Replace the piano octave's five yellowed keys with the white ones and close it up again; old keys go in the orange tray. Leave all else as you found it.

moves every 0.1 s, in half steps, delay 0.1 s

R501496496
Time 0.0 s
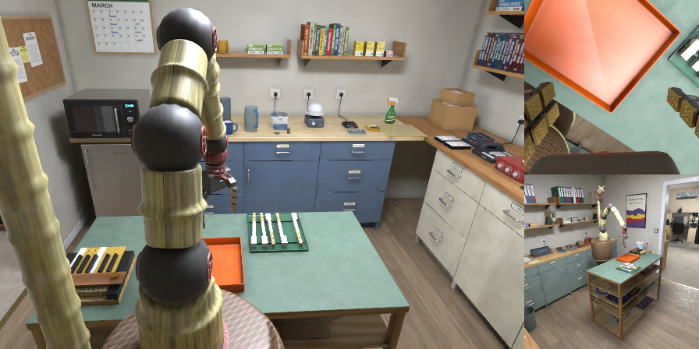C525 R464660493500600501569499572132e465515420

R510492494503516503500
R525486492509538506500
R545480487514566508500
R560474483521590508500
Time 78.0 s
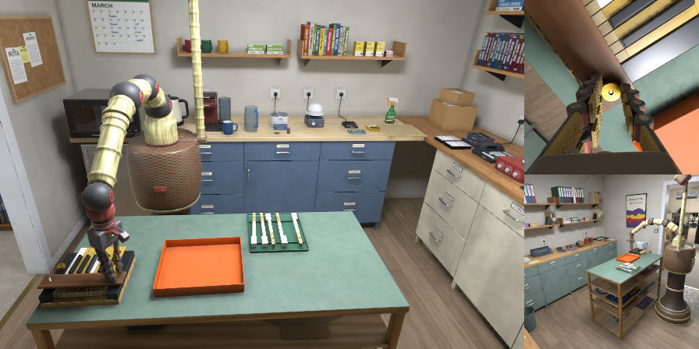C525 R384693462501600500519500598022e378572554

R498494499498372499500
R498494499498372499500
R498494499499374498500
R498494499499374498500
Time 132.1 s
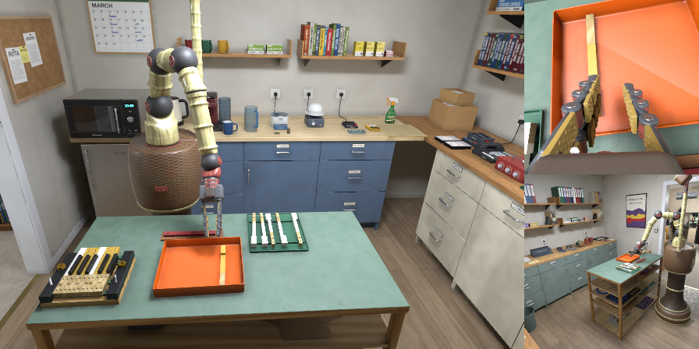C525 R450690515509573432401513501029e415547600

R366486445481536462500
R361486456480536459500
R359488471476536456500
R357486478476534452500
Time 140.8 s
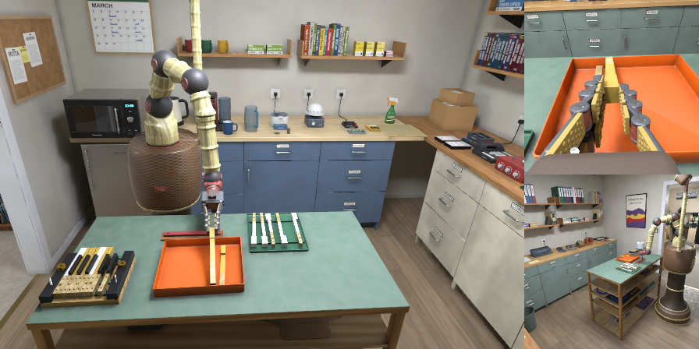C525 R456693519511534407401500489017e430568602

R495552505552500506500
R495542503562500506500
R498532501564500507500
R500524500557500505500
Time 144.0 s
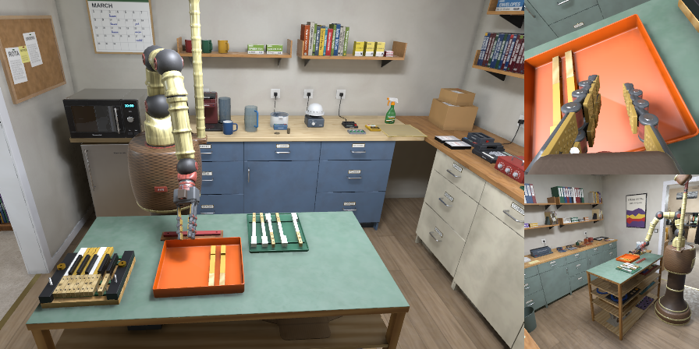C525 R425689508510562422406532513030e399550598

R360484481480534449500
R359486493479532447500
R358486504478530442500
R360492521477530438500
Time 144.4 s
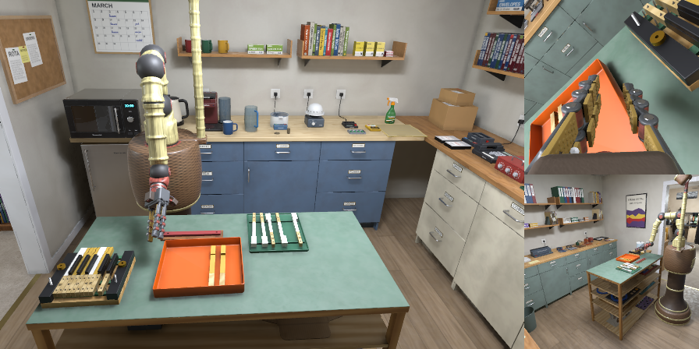C525 R397686504512546412428565525030e381556596

R365496534476528436500e407552475
R375508549476524434500
R386522554478520434500
R410540550480516445500
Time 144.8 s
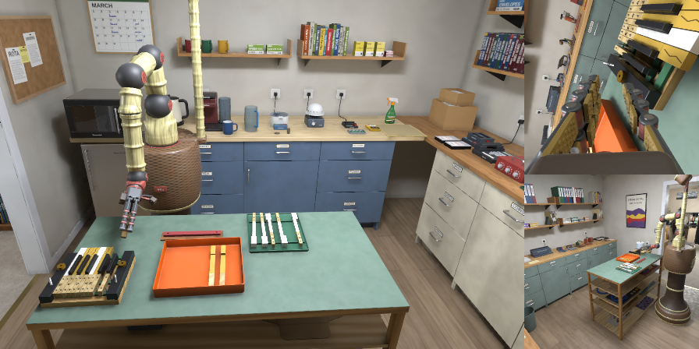C525 R370687512513526404470593522030e361568593

R435552541482512458500e426606458
R463560523486508474500
R481562507490504485500
R495550497491502495500
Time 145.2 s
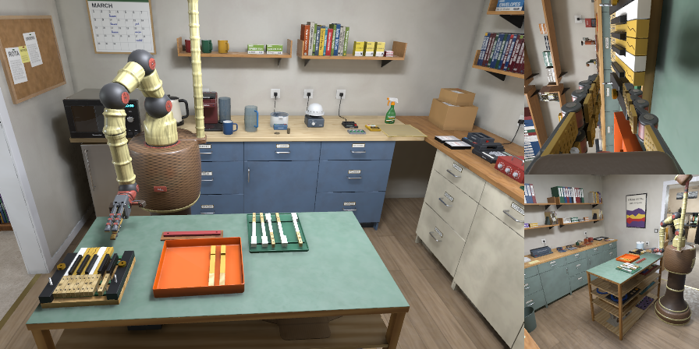C525 R358698518512513401498599512030e350588587

R501536498494500498500
R502518499
hold
hold
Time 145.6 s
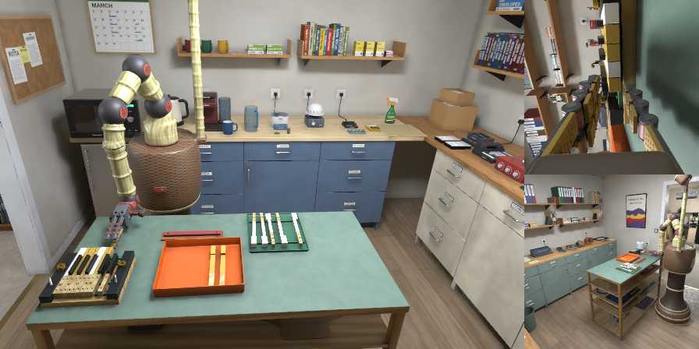C525 R358705517512509401499600509030e349595586

R500496500
hold
hold
R502496501
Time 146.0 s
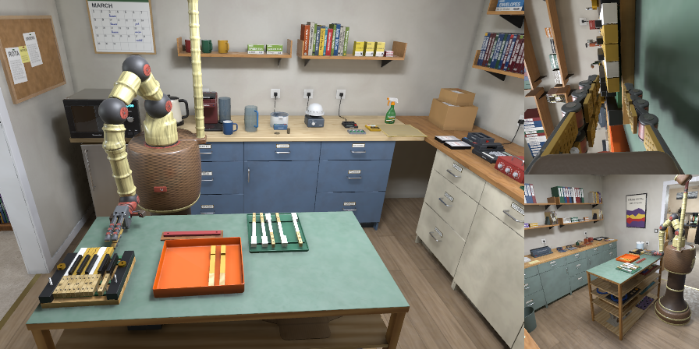C525 R358705517512509401499600509030e349595586

R504496501
hold
hold
hold
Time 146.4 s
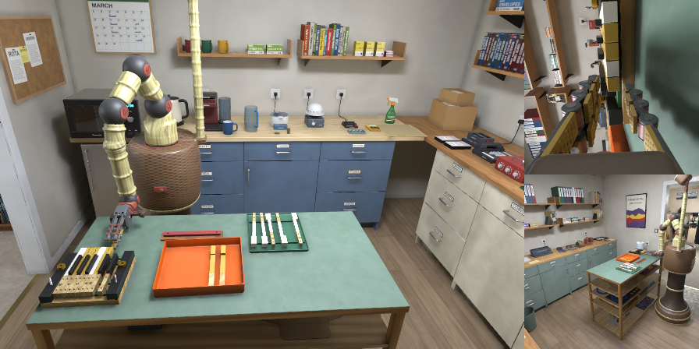C525 R358705517512509401499600509030e350595585

R502498494
R501500488500502500500
R501500480
R502500476
R505500474
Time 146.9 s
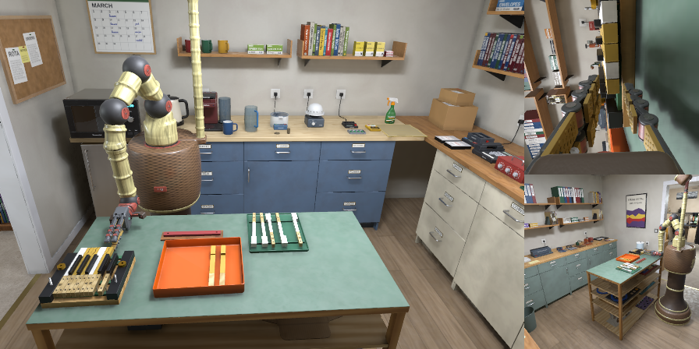C525 R359705514511509401499600509030e352596584

R504500476
R503496480
R502496486500500500481
R502498494
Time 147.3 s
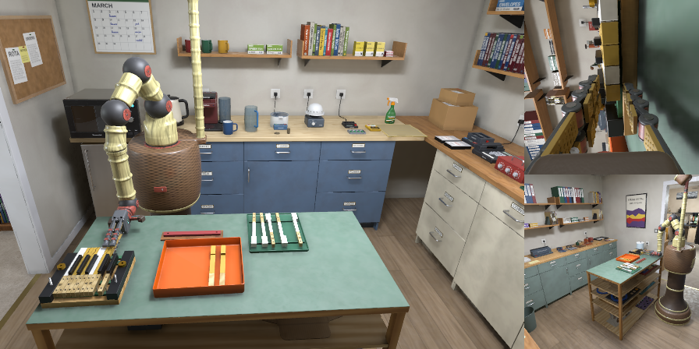C525 R359706508511509401499600509030e353596582

R501498498
R500496500
hold
hold
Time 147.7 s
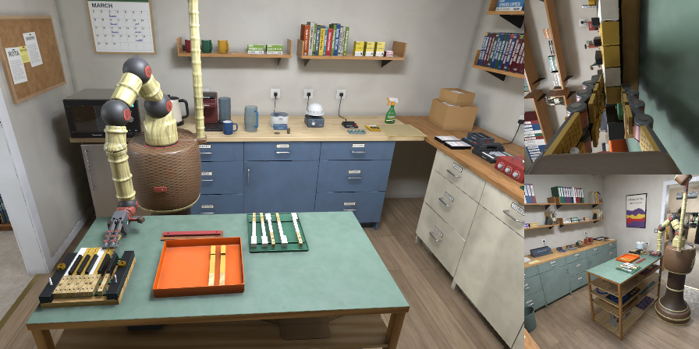C525 R359706508511509401499600509019e353596582

hold
hold
hold
hold
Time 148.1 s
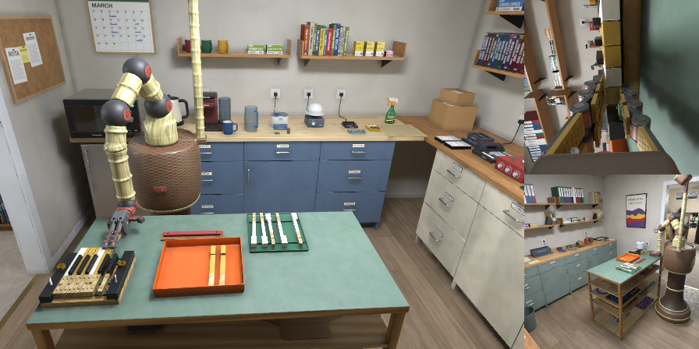C525 R359706508511508401499600508018e353596582

hold
R501498504
hold
hold
hold
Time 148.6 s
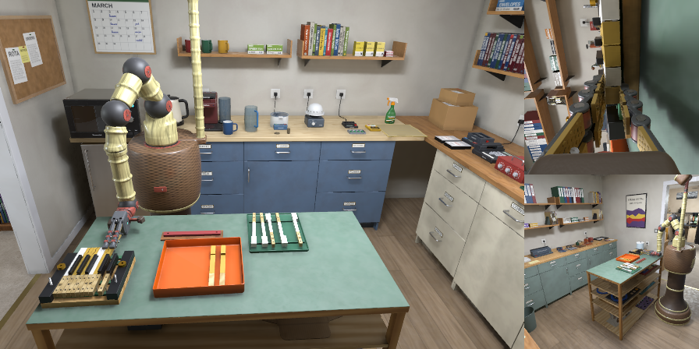C525 R359706508511508401499600508018e353597582

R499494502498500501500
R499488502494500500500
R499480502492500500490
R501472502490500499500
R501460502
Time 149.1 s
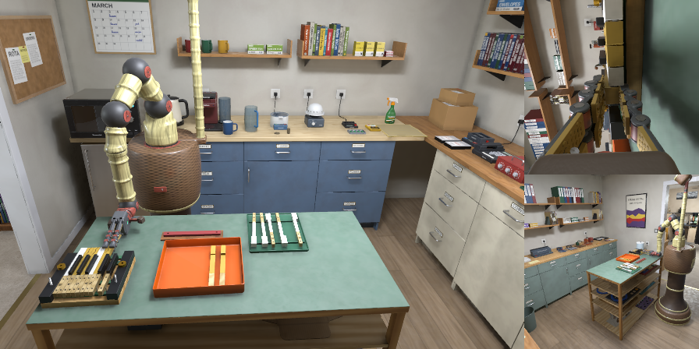C525 R359704508511504401499600504017e353597583

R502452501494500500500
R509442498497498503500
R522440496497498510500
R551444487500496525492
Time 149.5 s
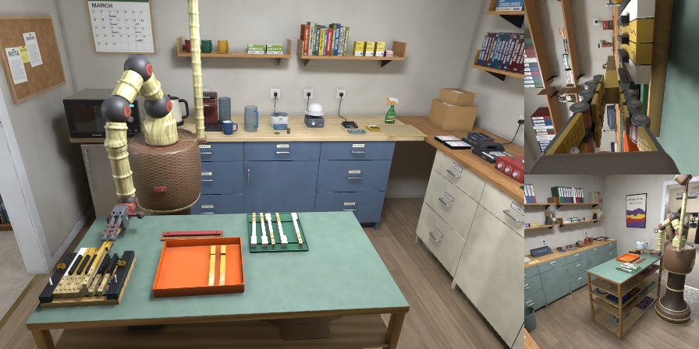C525 R361694508511502401498600501019e355588584

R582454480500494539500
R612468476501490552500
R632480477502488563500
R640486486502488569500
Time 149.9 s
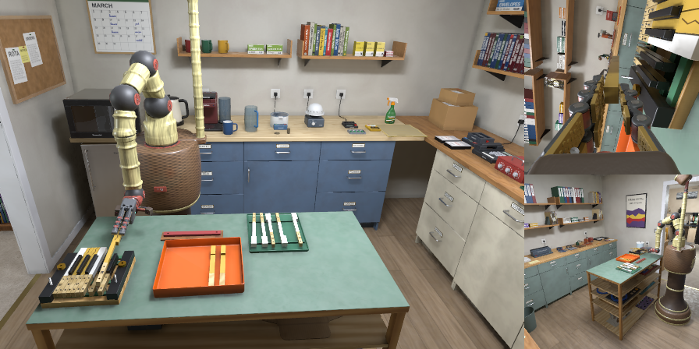C525 R378687503515506401469595501017e371578584

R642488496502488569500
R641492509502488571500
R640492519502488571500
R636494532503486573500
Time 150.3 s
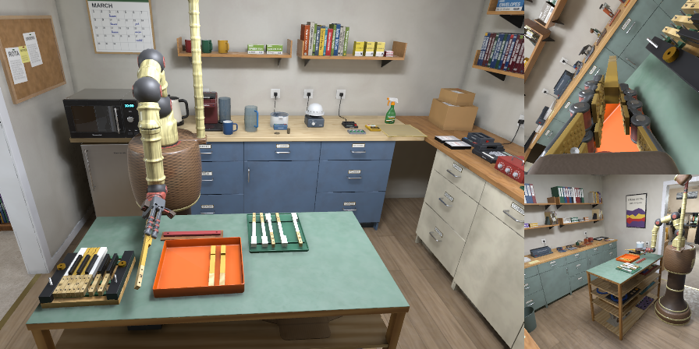C525 R408685503516516403427568499017e394571588

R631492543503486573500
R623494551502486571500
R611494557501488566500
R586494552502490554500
